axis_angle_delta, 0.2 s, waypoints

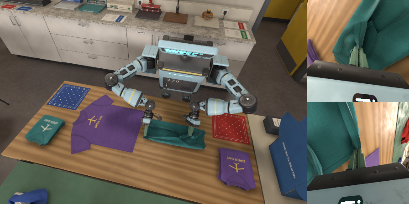R 514 -175 827, 65 -1 -76, 76 -1 65, 2. L 448 132 832, 58 -1 -81, -72 -46 -51, 3. Base. Camera 1129 -28 1865, -66 -11 -74, -20 98 4

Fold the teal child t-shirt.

right position: -0.7 0.0 -0.1; rotation: -0.27 -0.93 0.23 0.1; gripper: 0.0
left position: -0.3 -0.1 0.0; rotation: -0.39 -0.41 0.82 0.1; gripper: 0.2
base: 0.0 0.0 0.0
